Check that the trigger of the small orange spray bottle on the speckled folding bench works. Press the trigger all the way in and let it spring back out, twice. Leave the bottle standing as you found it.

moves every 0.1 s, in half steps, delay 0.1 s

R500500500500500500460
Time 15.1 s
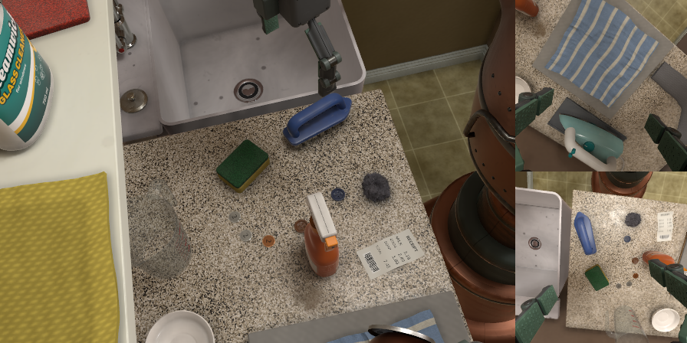C562 R500656379500600500553500415138e511605463 L510662241500600500553500415138e599609241

R508502490498502504460
R516508476494504510460
R530514456490506520460
R540520440488506528460
R548526426484508534464 L502498500
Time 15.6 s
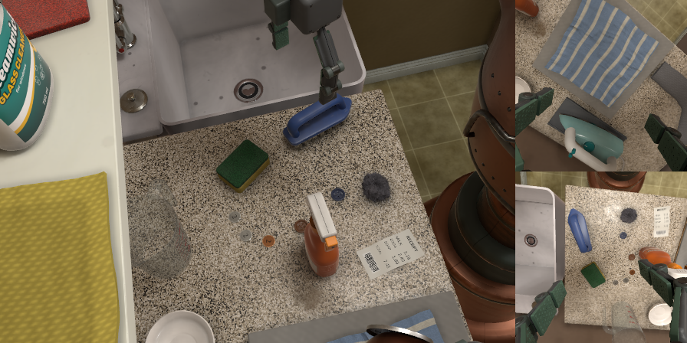C562 R504658373491600496550501414106e510604461 L510662242500600500553500415138e599609241

R550530418482510538500e484472444
R548534414480510540500e482464428
R546534414480510542500
R544536416480510542500
R540536420478512542500
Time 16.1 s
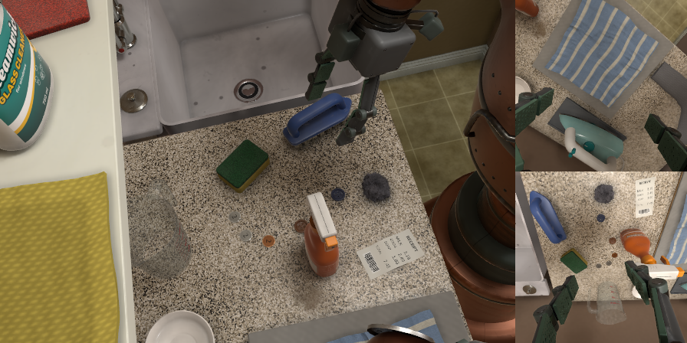C562 R513665356462591486543504410080e506597445 L510662242500600500553500415138e599609241

R536536422478512540500
R534538424478510540500e499460334
R530538426478510540500
R526540430480510542500
R520540432480512542500
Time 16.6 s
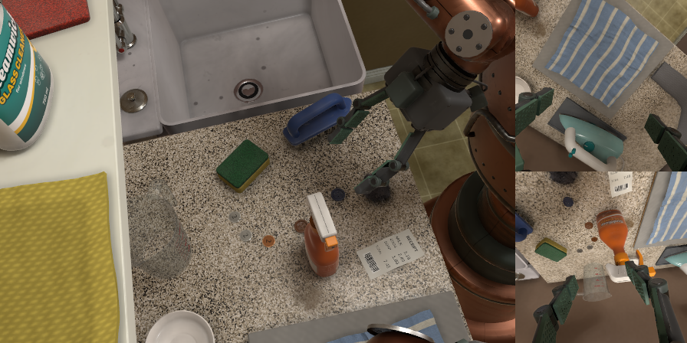C562 R520673340436573478535502406080e505589410 L510662242500600500553500415138e599609241

R518542434480512542500e551506292
R514540440480510540500e573504306
R512538448482510538500e585502324
R508530458484508532500e586502356
R504526468488506524500e574506390
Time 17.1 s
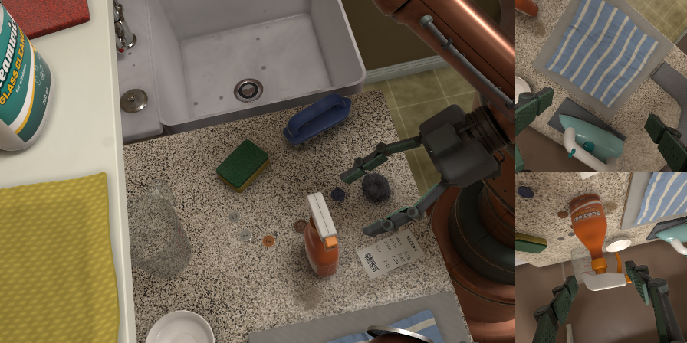C562 R522681328416549476527498404080e519590371 L510662241500600500553500415138e599609241

R500516478492504516500e552506430
R500510490
hold
hold
hold
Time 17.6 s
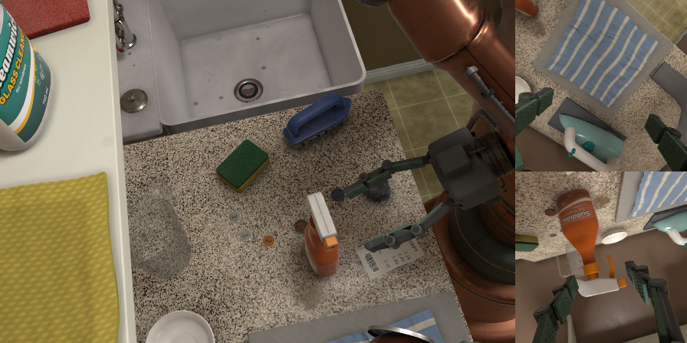C562 R522684325413542476525497403080e526591362 L510662241500600500553500415138e599609241

R488514502500498500500e508494498
R474528502500496500500e512492496
R454538500e502500500
R442540494
R442536490
R448530488
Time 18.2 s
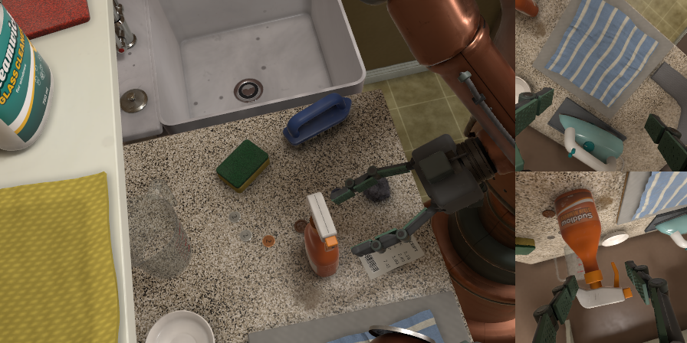C562 R515690324413542474527497404080e525592362 L510662241500600500553500415138e599609241

R462520490
R474512492500498500490
R484500496
R488494498500500500486
R494492500
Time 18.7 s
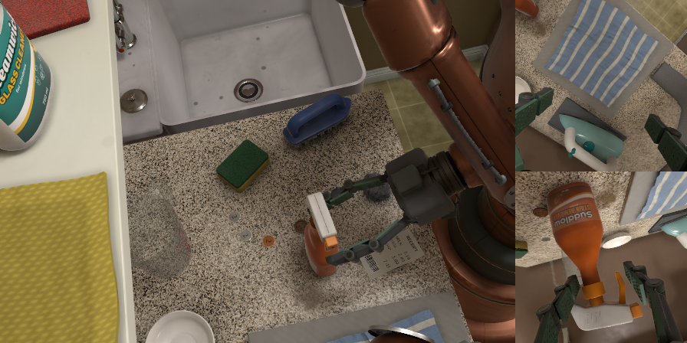C562 R508693322413542474527497404067e522593364 L510662241500600500553500415138e599609241

R496494502500500500488
R500498504502500500500
R498498506504500502490
R498500508506500502490
R500500506506500502490
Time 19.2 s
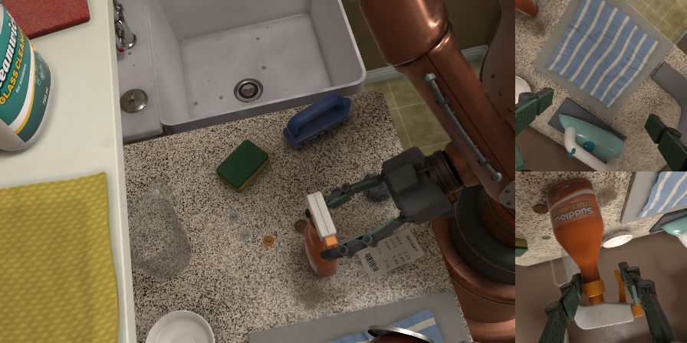C562 R507692323413542475527499404057e522593365 L510662241500600500553500415138e599609241

R500500506504500502490
R500498504502500502490
R500498502500500500490
R500498502500500500490
R500498500500500500490
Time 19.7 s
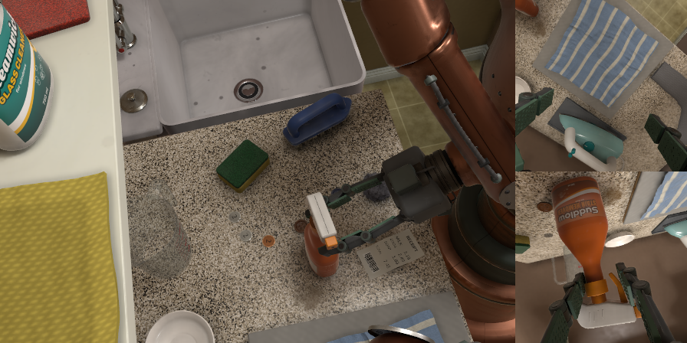C562 R507692324413542476527501404051e522593364 L510662241500600500553500415138e599609241

R500498500500500500490
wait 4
R502498502
hold
hold
R502496498498500500500
R502496496496500500507
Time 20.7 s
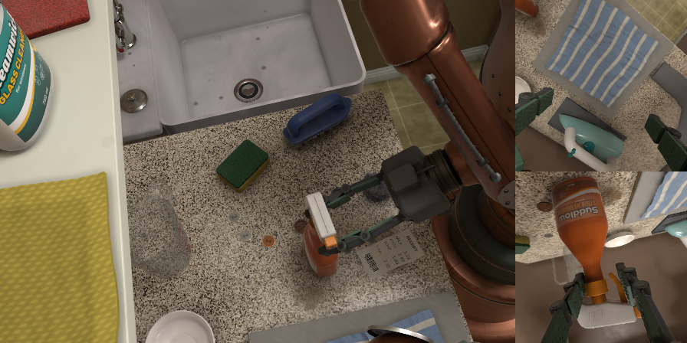C562 R507692324413542476527501404051e522593365 L510662241500600500553500415138e599609241

R504496494
R504496494494500500510
R504496496494500500505
R502498498496500498507
hold
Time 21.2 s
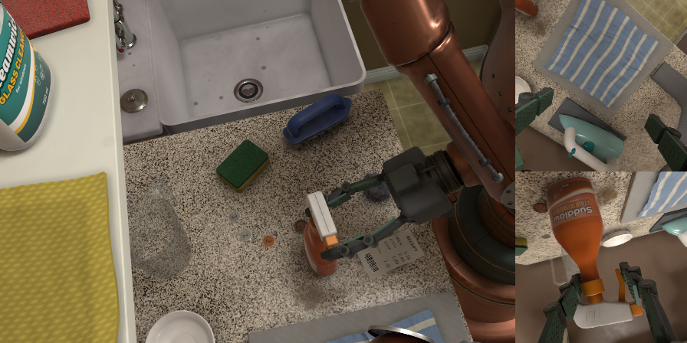C562 R507692323413542474527498404062e522593365 L510662241500600500553500415138e599609241

hold
hold
hold
hold
R500500500500500500494
hold
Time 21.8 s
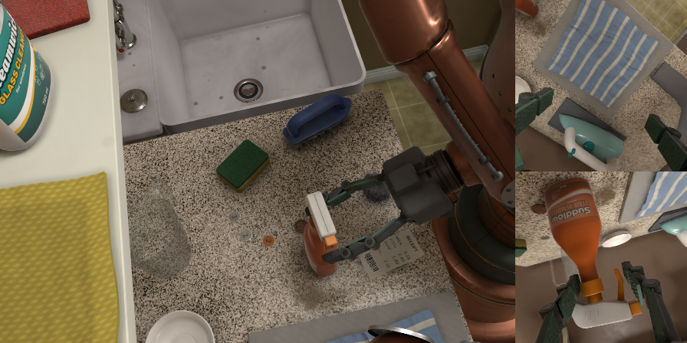C562 R507692322413542474527497404069e522593365 L510662241500600500553500415138e599609241

R500500502500500500483
R500500504502500502500
R500502506506500502490
R500502506506500502490
R500500506506500502490
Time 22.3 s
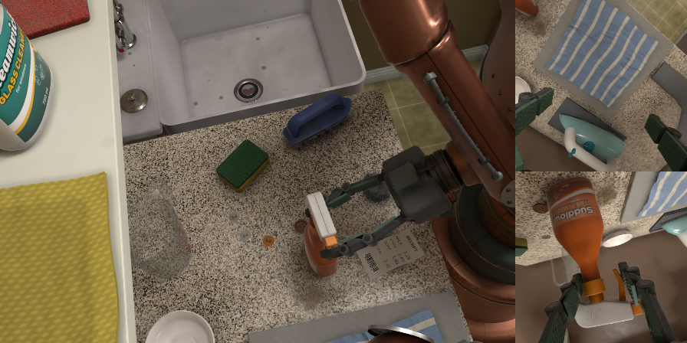C562 R507692323413542475527499404057e522593364 L510662242500600500553500415138e599609241

R498500506504500502490
R500500504504500500490
R500500502502500500490
R500500500500500500490
R500500500500500500490
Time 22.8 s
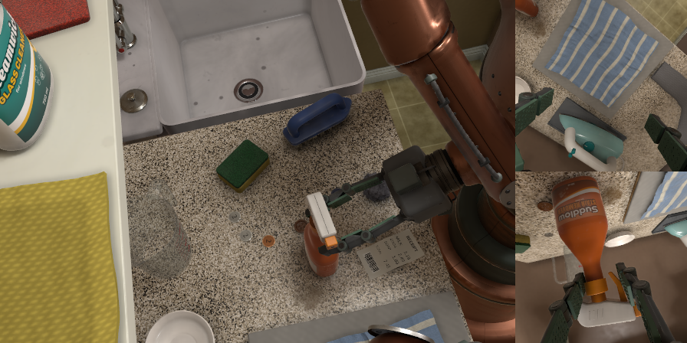C562 R507692324413542476527501404051e522593364 L510662241500600500553500415138e599609241

R500500500500500500490
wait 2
R500500498498500500500
R502498496496500498507
R502498494494500498500
R502498492492500498510
R502498494494500498505
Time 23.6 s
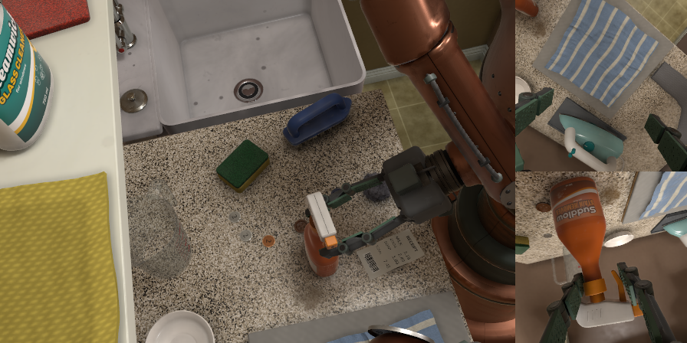C562 R507692323413542475527499404062e522593365 L510662241500600500553500415138e599609241

R502500498496500500509
R504504498
R506506500498500500517
R512504502
R518498506
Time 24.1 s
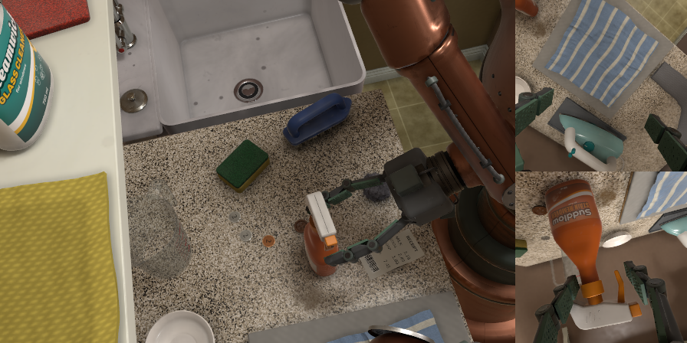C562 R508693323413542474527497404080e522594364 L510662241500600500553500415138e599609241

R530490510
R540480512
R554468516500500498500
R564458518502498494540
R568446522504498486540
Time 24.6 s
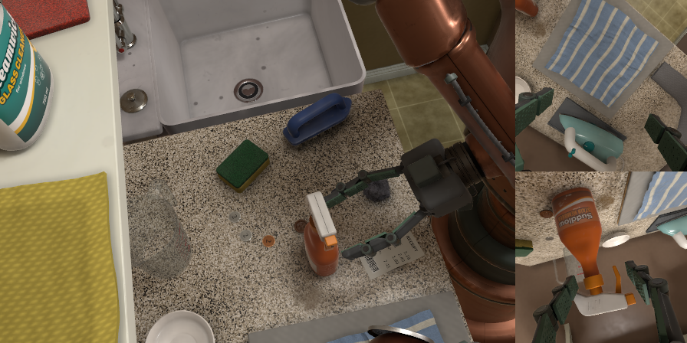C562 R517688325414543474527496404081e526590363 L510662241500600500553500415138e599609241

R564438522506500480540
R552440518506500476540
R540448512506500478540
R524466506504500484534
R512482502
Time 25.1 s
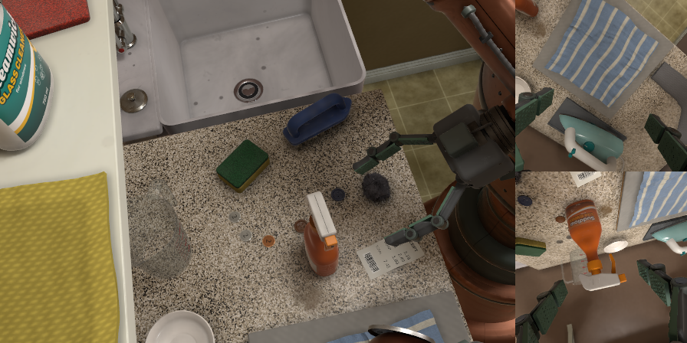C562 R527677328421556476527497404121e525580375 L510662242500600500553500415138e599609241

hold
R502498500
hold
hold
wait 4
R498502502
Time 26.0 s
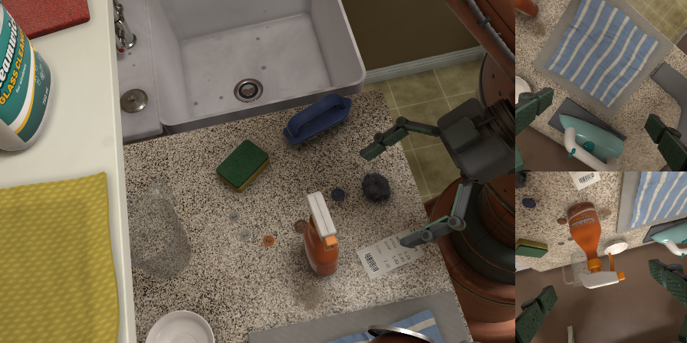C562 R528676328422557476527496404138e525580377 L510662241500600500553500415138e599609241

hold
hold
hold
hold
hold
hold
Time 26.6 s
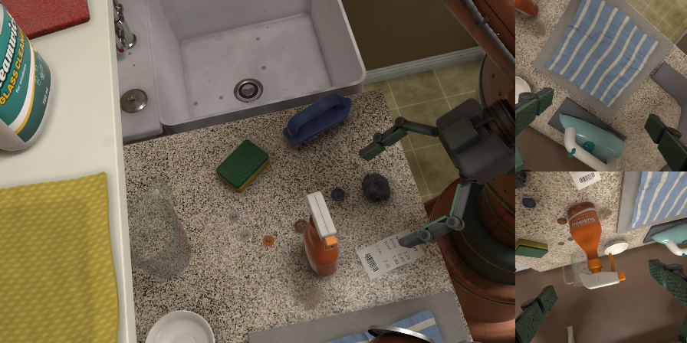C562 R528677328422557476527496404138e525580377 L510662241500600500553500415138e599609241

hold
hold
hold
hold
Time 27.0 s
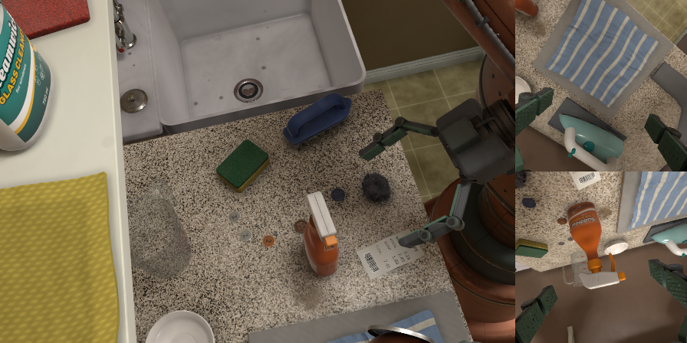C562 R528677328422557476527496404138e525580377 L510662241500600500553500415138e599609241

hold
hold
hold
hold
hold
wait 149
done
